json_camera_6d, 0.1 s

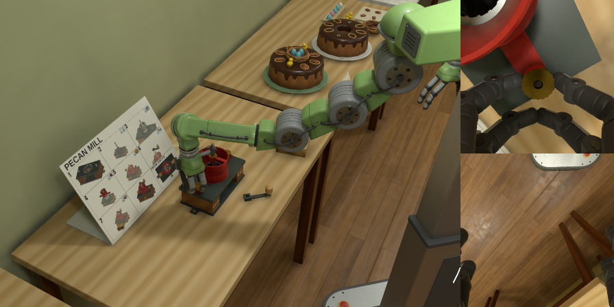R 732 -183 1778, -1 77 64, -97 14 -18, 126, tips 18 -74 147, 18 74 147, -18 74 147, -18 -74 147. L -119 110 1676, 4 75 66, 47 57 -67, 23, tips 20 20 146, 18 -19 146, -18 -5 141, -18 5 141. Base. Camera 2078, 1 -77 -64
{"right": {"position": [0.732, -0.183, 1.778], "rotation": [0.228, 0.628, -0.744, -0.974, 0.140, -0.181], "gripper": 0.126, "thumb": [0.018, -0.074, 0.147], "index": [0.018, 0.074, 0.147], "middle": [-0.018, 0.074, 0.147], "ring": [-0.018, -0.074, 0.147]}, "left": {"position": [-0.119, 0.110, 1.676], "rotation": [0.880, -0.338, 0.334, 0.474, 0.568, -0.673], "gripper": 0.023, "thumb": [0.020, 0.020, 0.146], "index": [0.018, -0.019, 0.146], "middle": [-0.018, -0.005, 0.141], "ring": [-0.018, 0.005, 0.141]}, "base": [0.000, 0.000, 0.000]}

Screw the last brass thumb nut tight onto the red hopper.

{"right": {"position": [0.732, -0.183, 1.779], "rotation": [0.228, 0.628, -0.744, -0.974, 0.139, -0.181], "gripper": 0.126, "thumb": [0.018, -0.074, 0.147], "index": [0.018, 0.074, 0.147], "middle": [-0.018, 0.074, 0.147], "ring": [-0.018, -0.074, 0.147]}, "left": {"position": [-0.120, 0.108, 1.675], "rotation": [0.918, -0.282, 0.279, 0.395, 0.594, -0.701], "gripper": 0.007, "thumb": [0.018, -0.004, 0.136], "index": [0.017, 0.013, 0.130], "middle": [-0.018, 0.012, 0.131], "ring": [-0.018, -0.012, 0.131]}, "base": [0.000, 0.000, 0.000]}
